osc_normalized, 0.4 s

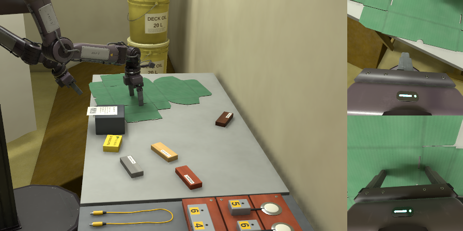R 505 -117 16, 11 -1 -99, -7 -100 0, 110. L 290 34 25, 58 0 -82, 0 -100 0, 0. Base. Camera -217 -1753 776, 44 79 -43, 88 -48 3

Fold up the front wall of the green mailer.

[-0.033, 0.036, 0.000, -0.003, -0.006, 0.093, -1.00, 0.002, 0.000, -0.001, 0.000, 0.000, 0.000, 1.00, 0.000, 0.000, 0.000]
